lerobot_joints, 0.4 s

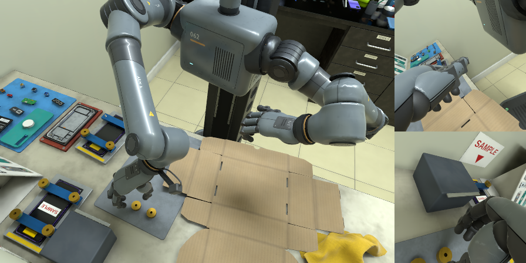R joints 117 13 -115 60 -80 76 -75, 601 78 886, -1 -1 -100, 76 -65 0, 42, tips 17 17 123, 26 76 124, 6 76 125, -13 40 67. L joints -12 67 45 134 137 -103 -30, 296 287 1003, -20 -11 -97, -12 99 -9, 0, tips 67 -95 79, 27 -81 105, 6 -85 111, -16 -79 106. Torso joints 546. Camera 755 350 1516, -55 -33 -77, -57 82 5
{"right_j1.pos": 117.5, "right_j2.pos": 13.0, "right_j3.pos": -115.1, "right_j4.pos": 60.2, "right_j5.pos": -80.5, "right_j6.pos": 75.8, "right_j7.pos": -74.8, "right_grip.pos": 44, "right_thumb_x.pos": 16.5, "right_thumb_y.pos": 17.4, "right_thumb_z.pos": 123.4, "right_index_x.pos": 26.2, "right_index_y.pos": 76.2, "right_index_z.pos": 124.3, "right_middle_x.pos": 5.6, "right_middle_y.pos": 76.2, "right_middle_z.pos": 124.5, "right_ring_x.pos": -13.1, "right_ring_y.pos": 40.4, "right_ring_z.pos": 66.5, "left_j1.pos": -12.2, "left_j2.pos": 67.5, "left_j3.pos": 45.3, "left_j4.pos": 133.8, "left_j5.pos": 136.6, "left_j6.pos": -103.3, "left_j7.pos": -30.0, "left_grip.pos": 0, "left_thumb_x.pos": 67.2, "left_thumb_y.pos": -94.8, "left_thumb_z.pos": 79.5, "left_index_x.pos": 27.2, "left_index_y.pos": -81.1, "left_index_z.pos": 104.8, "left_middle_x.pos": 5.6, "left_middle_y.pos": -84.7, "left_middle_z.pos": 111.2, "left_ring_x.pos": -15.8, "left_ring_y.pos": -78.9, "left_ring_z.pos": 105.9, "t1.pos": 545.5}

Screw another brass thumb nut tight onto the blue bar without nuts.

{"right_j1.pos": 116.7, "right_j2.pos": 12.9, "right_j3.pos": -115.3, "right_j4.pos": 60.4, "right_j5.pos": -80.9, "right_j6.pos": 74.8, "right_j7.pos": -74.5, "right_grip.pos": 44, "right_thumb_x.pos": 16.3, "right_thumb_y.pos": 17.6, "right_thumb_z.pos": 123.4, "right_index_x.pos": 25.8, "right_index_y.pos": 76.3, "right_index_z.pos": 124.3, "right_middle_x.pos": 5.6, "right_middle_y.pos": 75.6, "right_middle_z.pos": 124.4, "right_ring_x.pos": -13.3, "right_ring_y.pos": 40.5, "right_ring_z.pos": 66.2, "left_j1.pos": -12.1, "left_j2.pos": 67.5, "left_j3.pos": 45.3, "left_j4.pos": 133.7, "left_j5.pos": 136.6, "left_j6.pos": -103.3, "left_j7.pos": -30.0, "left_grip.pos": 0, "left_thumb_x.pos": 66.6, "left_thumb_y.pos": -95.1, "left_thumb_z.pos": 79.3, "left_index_x.pos": 27.7, "left_index_y.pos": -80.7, "left_index_z.pos": 105.2, "left_middle_x.pos": 5.6, "left_middle_y.pos": -84.9, "left_middle_z.pos": 111.2, "left_ring_x.pos": -15.8, "left_ring_y.pos": -79.0, "left_ring_z.pos": 105.2, "t1.pos": 545.5}
